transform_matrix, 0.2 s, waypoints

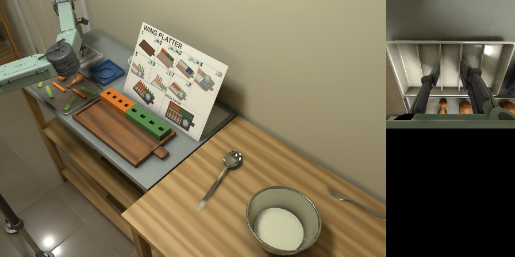R 739 91 23, 0 0 -100, 0 -100 0, 45. Base. Camera 28 -1244 1035, 51 45 -74, 66 -75 0
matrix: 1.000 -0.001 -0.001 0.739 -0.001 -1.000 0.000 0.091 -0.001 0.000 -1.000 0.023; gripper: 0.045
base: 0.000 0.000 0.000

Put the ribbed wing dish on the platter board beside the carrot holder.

matrix: 1.000 0.000 -0.003 0.739 0.000 -1.000 0.000 0.091 -0.003 0.000 -1.000 0.028; gripper: 0.037
base: 0.000 -0.001 0.000
